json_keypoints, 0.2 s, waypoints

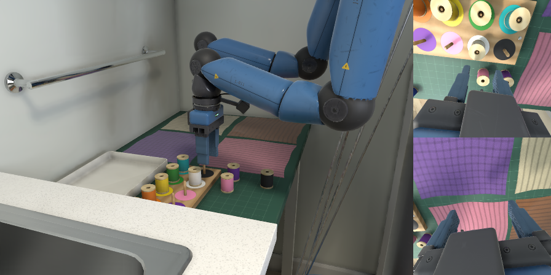R 487 -226 112, 0 0 -100, 0 -100 0, 94. L 403 78 94, 1 1 -100, -16 -99 -1, 45. Base. Camera 180 846 437, 26 -90 -35, -96 -27 -3
{"right": {"points": [487.1, -226.4, 232.2, 487.0, -169.4, 112.2, 487.0, -283.4, 112.2]}, "left": {"points": [402.2, 77.5, 214.4, 397.6, 46.3, 94.2, 408.2, 110.4, 94.7]}, "base": [0.0, 0.0, 0.000]}

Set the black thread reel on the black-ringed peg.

{"right": {"points": [486.9, -226.3, 232.3, 486.9, -169.3, 112.3, 486.9, -283.3, 112.4]}, "left": {"points": [370.6, 66.9, 212.5, 365.7, 35.4, 92.3, 375.2, 99.7, 92.7]}, "base": [-0.1, 0.0, 0.000]}
